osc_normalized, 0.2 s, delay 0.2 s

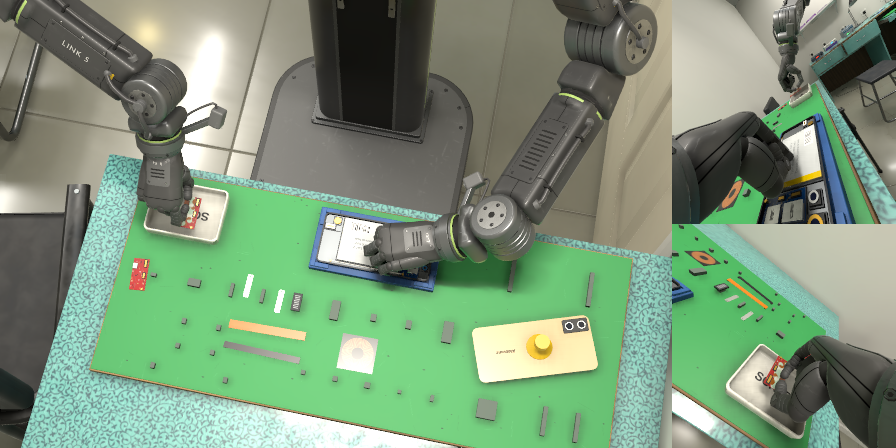R 410 -164 45, -7 12 -99, 100 2 -6, 0, tips 15 30 90, 15 47 92, 5 38 53, -9 36 47, -18 35 43. L 415 119 36, 3 -40 -92, -29 87 -39, 0, tips 17 -37 67, 14 -43 105, 5 -36 63, -8 -34 55, -19 -33 50. Base. Camera 871 203 1462, -32 -10 -94, -22 98 -3

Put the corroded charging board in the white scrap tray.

[-0.001, -0.001, -0.054, 0.000, 0.000, 0.000, 1.00, 0.000, 0.000, 0.000, 0.000, 0.000, 0.000, 0.000, 0.000, 0.000, 0.000, 0.000, 0.000, 0.000, 0.000, 0.000, 0.000, 0.000, 0.000, 0.000, 0.000, 0.000, 1.00, 0.000, 0.000, 0.000, 0.000, 0.000, 0.000, 0.000, 0.000, 0.000, 0.000, 0.000, 0.000, 0.000, 0.000, 0.000, 0.000, 0.000, 0.000]
